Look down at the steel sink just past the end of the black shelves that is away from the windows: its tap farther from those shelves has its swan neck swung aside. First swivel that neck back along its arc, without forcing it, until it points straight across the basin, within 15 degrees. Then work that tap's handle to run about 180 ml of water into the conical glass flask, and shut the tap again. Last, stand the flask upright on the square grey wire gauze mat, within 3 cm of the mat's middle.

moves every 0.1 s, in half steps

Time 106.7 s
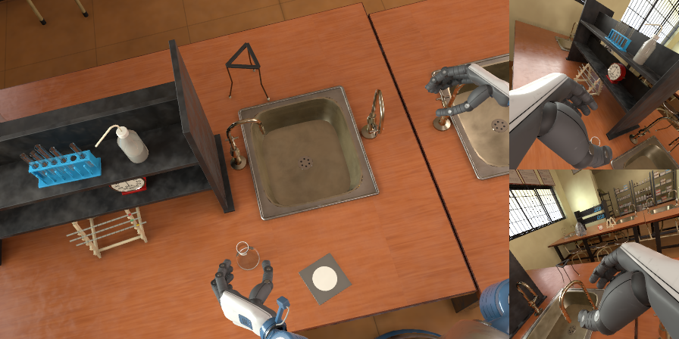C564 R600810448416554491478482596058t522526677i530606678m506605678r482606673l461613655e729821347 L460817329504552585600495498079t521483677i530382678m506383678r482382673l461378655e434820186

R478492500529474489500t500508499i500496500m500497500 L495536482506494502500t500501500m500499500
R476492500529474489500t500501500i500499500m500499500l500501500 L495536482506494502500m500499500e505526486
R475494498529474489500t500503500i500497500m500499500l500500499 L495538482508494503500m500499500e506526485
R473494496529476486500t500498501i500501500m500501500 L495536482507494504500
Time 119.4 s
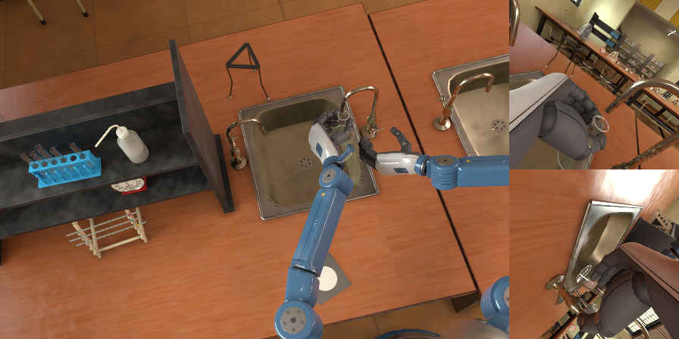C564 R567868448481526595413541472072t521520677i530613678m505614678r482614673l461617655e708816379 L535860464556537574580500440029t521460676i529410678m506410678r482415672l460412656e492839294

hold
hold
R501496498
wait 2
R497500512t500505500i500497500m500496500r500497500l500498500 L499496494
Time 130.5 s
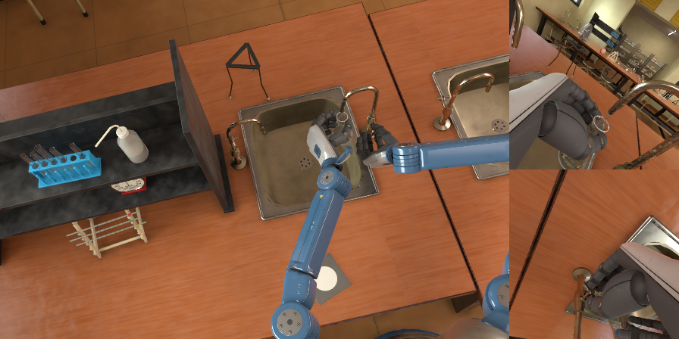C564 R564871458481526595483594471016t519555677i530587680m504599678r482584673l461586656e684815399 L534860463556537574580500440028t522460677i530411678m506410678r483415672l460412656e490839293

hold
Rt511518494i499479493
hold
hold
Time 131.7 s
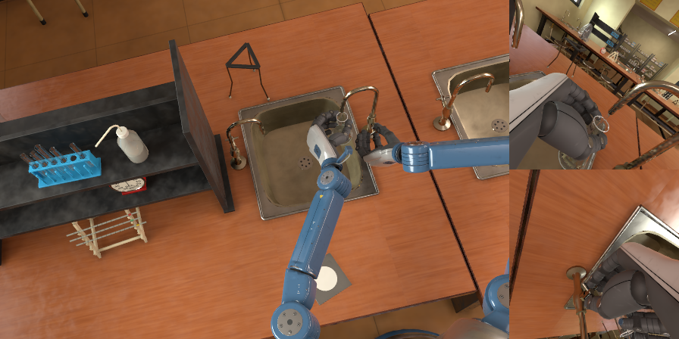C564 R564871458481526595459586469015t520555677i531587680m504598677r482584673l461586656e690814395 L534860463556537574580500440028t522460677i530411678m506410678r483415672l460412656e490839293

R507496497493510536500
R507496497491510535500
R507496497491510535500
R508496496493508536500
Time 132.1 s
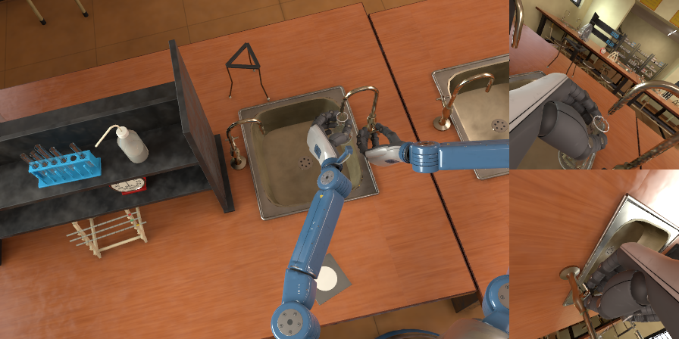C564 R564871458482526595437571468015t521555677i531587680m504598677r482584673l461586656e696813391 L534860463556537574580500440028t522460677i530411678m506410678r483415672l460412656e490840293

R506496494493508536500
R505496496493510536500t507518494m501497499
R505496496493510536500e522510481
R505496496493510536500
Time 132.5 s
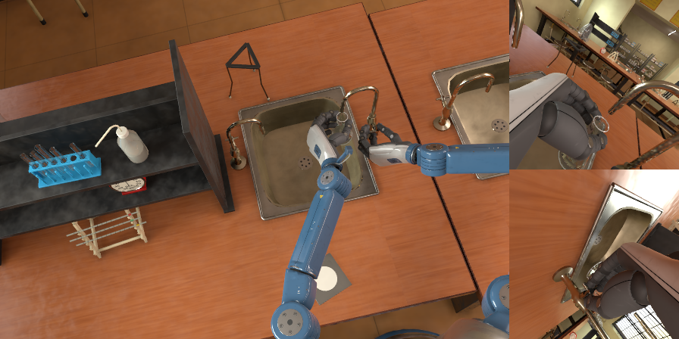C564 R565870458482526595420552471015t521555677i532587680m505598677r482584673l461586656e701813386 L534860463556537574580500440028t522460677i530411678m506410678r483415672l460412656e490840293

R503496495494508534500
R503496495493506532500 Lt501482495i499511496r499500500
R502496494494506527500
R502496494494506523500
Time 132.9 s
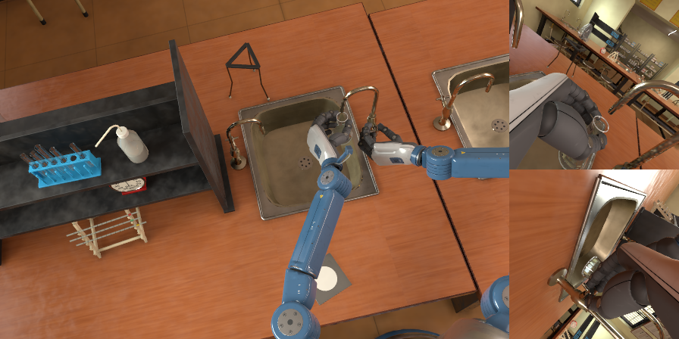C564 R565871458482526595410534474014t519556677i532587680m505596677r482584673l461586656e705816382 L534860463556537574580500440028t521460677i530411677m506410678r482415672l460412656e490840293

R501494496495504521500
R501494496497504519500
R501496496500500500500
hold
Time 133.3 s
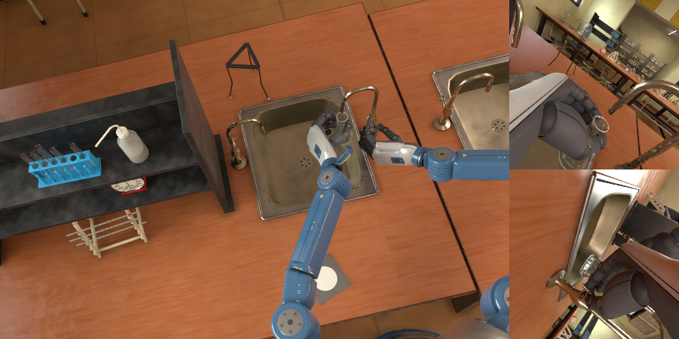C564 R565871458482526595408530474013t518556676i532586680m505595676r482584673l461586656e706818381 L534860463556537574580500440028t521460676i530411677m506410678r482415672l460412656e490840293

hold
hold
Rt511518494i497478493m501500500
Rt511517494i497480493
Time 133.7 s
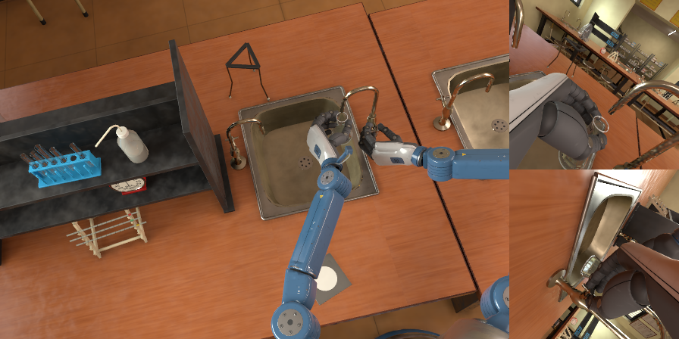C564 R565871458482526595408530474013t518556677i532586680m506595676r482584673l461586656e706817382 L534860463556537574580500440028t521460676i530411677m506410678r482415672l460412656e490840293

Rt505508498i498490497 L500494493
Rt499500500i500501500m499500500 L496494488
R502494494t500499500m499501500r500501500l500501500 L492492480
R501494491i500501500 L487492472
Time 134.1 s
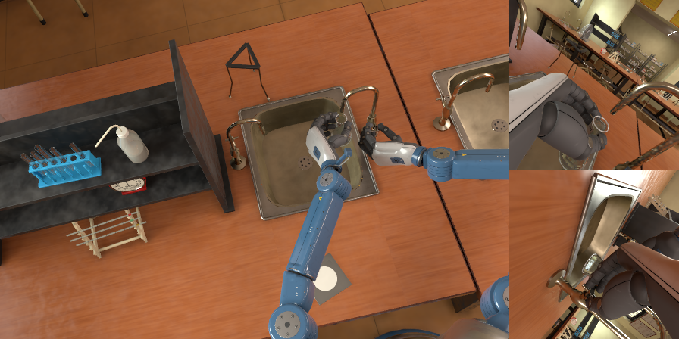C564 R565871458482526595408530474016t517554677i533588681m505595676r482584673l461587656e706817382 L533860461556537574580500440028t521460676i530411677m506410678r482415672l460412656e488840291

R501492488t501499500m500502500r500502500l500502500 L484490463
R502490482t501499500i499501499m500503500r500502500l500502500 L482488452e461502471
R506486473t502495500i499504499m500507500r500506500l500506500 L475486440e451500462
R510480461t503487500i499512499m501510501r500508500l500509500 L472484430e443502449
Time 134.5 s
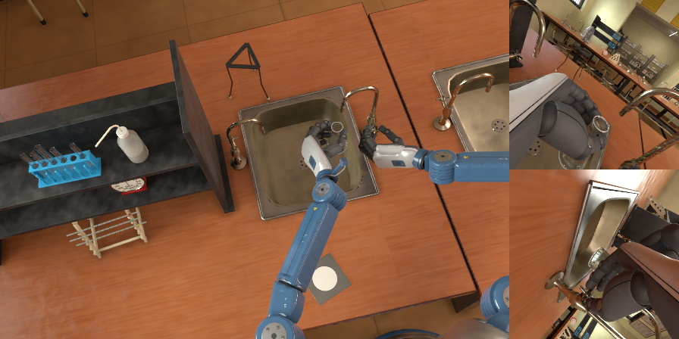C564 R566869454482526595408529474024t518551677i532591680m505600676r482589673l461591656e707817380 L528858451555537575580501441028t521460676i530411677m506410678r482415672l460412656e479842284

R523470452t503484500i498510498m501512502r500510500l500511500 L471484422e440506442
R538460451t502485500i498508498m501512501r500510500l500510499 L472488413500504500500e436500437
R555448465t501487500i499505499m500512501r500511500l500510499 L476488407500506500500e437500433
R565440486t501489500i500507500m500511500r500511500l500510500 L481488403500508500500i499511497m501506498r501502500e438502427
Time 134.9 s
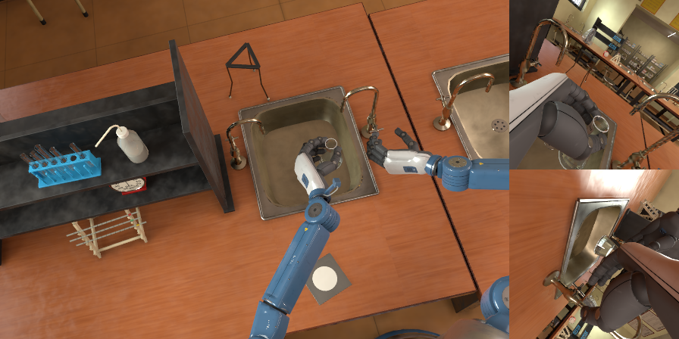C564 R574861446482526595408529474056t521532677i530603678m506616678r482602673l461605655e715815371 L522856434556537574580501440028t521460676i530411677m506410678r482415672l460412656e466843271

R565444503t501492500l500508500 L486490403500508500500e443500427
R555454508m500503500 L486494403500510500500e446494427
R539466507m500499500 L487494404500510500500e449494425
R528474505m500498500 L487494404498510499500e452492421
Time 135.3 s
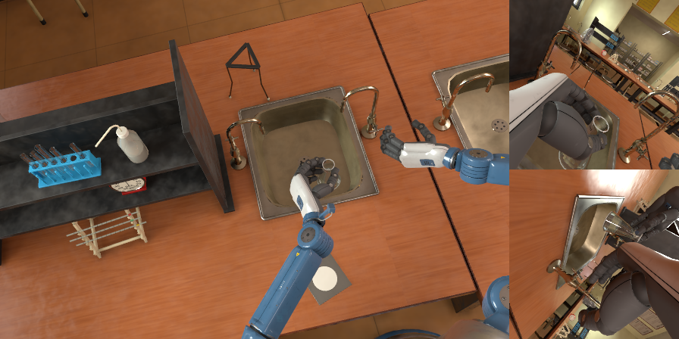C564 R584853447481527595408529474066t521526677i530607678m506620678r482608673l461611655e722807360 L519855414559537572577501436028t521460676i529411678m506410678r483415673l460412656e454844256

R518484502m500497500 L493494403498510499500e455490421
Rm500497500 L493494403500510500500e457488420
Rm500497500 L494494402500512500500e461486418
Rm500497500 L494494402500512500500e463486415
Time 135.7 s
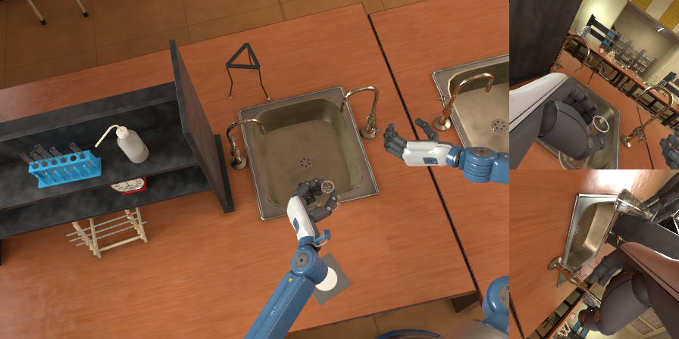C564 R585852448482526595408529474064t521526677i530607678m506617678r482608673l461611655e723805358 L517854395563538568573501432028t521460676i529411678m506410678r483415673l460412656e445843240

Rm500497500 L494494402500512500500e468484415
Rm500497500 L494494402500510500500e471482415
L494494402500510500500e473476414
Rm500497500 L496494403498510499500e476476411
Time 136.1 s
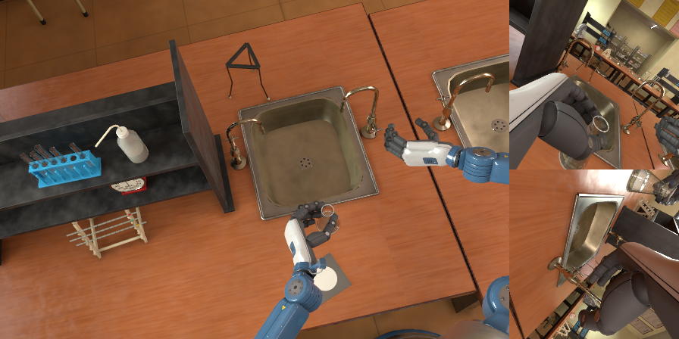C564 R585852447482526595408529474063t521526677i530607678m506613678r482608673l461611655e723806358 L516853376566538565570501428028t521460676i529411678m506410678r483415673l460412656e439841222

Rm500497500 L496496403498510499500e478474408
Rm500497500 L496496403500512500500e483476407
Rm500497500 L494498402500512500500e487474404
L494498402501510498500e491472402
